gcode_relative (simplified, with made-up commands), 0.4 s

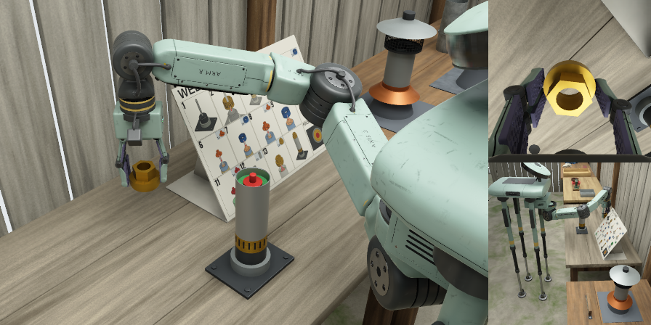R 741 141 138, 1 0 -100, -60 -80 -1, 59. Base. Camera -32 554 740, 63 -54 -56, -65 -76 2

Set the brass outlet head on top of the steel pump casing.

G91 G1 X-67.9 Y-29.5 Z56.7 A-0.4 B0.0 C28.6 S49.0
